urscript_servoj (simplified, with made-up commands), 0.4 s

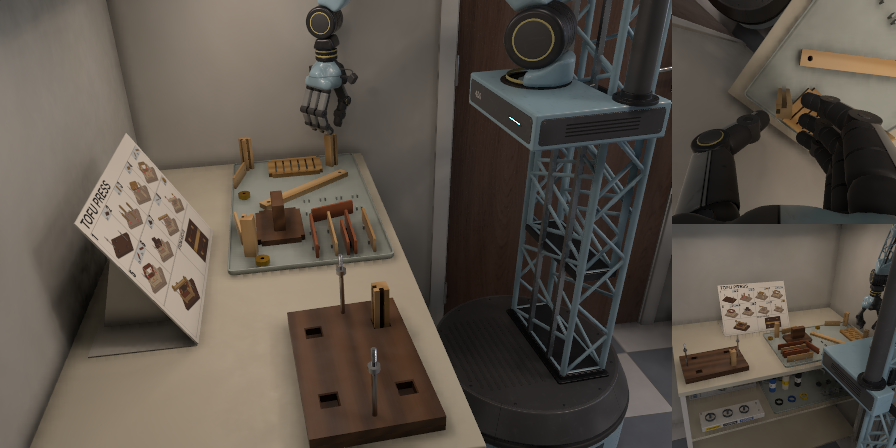R joints 42 32 8 122 -9 27 -63, 507 -311 137, 0 0 -100, 81 59 0, 39, tips 0 -32 176, 30 30 178, 0 30 178, -30 30 178. Torso joints 580. Camera 752 1290 687, -13 -87 -48, -98 18 -4
servoj([0.7252, 0.5503, 0.1388, 2.1233, -0.1531, 0.4758, -1.0991])
rq_move(190)
set_thumb([0.000, -0.032, 0.176])
set_index([0.030, 0.030, 0.178])
set_middle([0.000, 0.030, 0.178])
set_ring([-0.030, 0.030, 0.178])
set_torso([0.580])

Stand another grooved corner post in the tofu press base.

servoj([0.7098, 0.6145, 0.1211, 2.1220, -0.1679, 0.4123, -1.0855])
set_ring([-0.030, 0.029, 0.178])
